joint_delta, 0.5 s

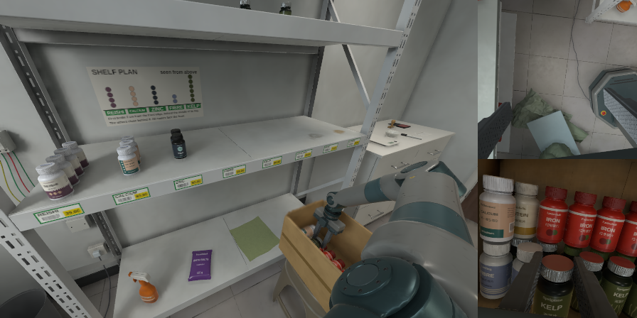R joints 34 90 -84 78 115 -42 -103, 309 -740 339, 4 12 -99, -97 24 -1, 42. L joints -19 146 19 48 138 -115 -11, 503 548 1105, 0 0 -100, 0 -100 0, 128. Torso joints 603. Base. Head -40 28. Camera 123 -61 1107, 68 -57 -46, -64 -77 0

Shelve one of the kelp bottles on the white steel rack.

R596563567560376386497490 L499501500496500498498500 T499 B500500500
